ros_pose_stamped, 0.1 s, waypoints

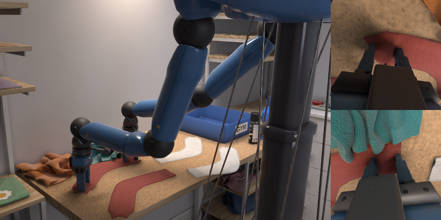R 566 55 15, 0 0 -100, -22 -98 0, 41. L 489 339 14, 1 0 -100, 67 -74 0, 45. Base. Camera -548 936 615, 69 -68 -26, -70 -72 1
right_pose: {position: {x: 0.5662, y: 0.0546, z: 0.0146}, orientation: {x: -0.994, y: 0.110, z: -0.001, w: 0.000}}
right_gripper: {position: 0.0410}
left_pose: {position: {x: 0.4891, y: 0.3393, z: 0.0144}, orientation: {x: 0.934, y: 0.358, z: 0.003, w: 0.001}}
left_gripper: {position: 0.0454}
base: {forward: 0.0000, left: 0.0000, turn_left: 0.000}

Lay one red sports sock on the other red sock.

right_pose: {position: {x: 0.5662, y: 0.0542, z: 0.0107}, orientation: {x: -0.994, y: 0.108, z: -0.002, w: 0.001}}
right_gripper: {position: 0.0405}
left_pose: {position: {x: 0.4889, y: 0.3398, z: 0.0107}, orientation: {x: 0.935, y: 0.355, z: 0.000, w: 0.003}}
left_gripper: {position: 0.0414}
base: {forward: 0.0007, left: 0.0001, turn_left: 0.000}
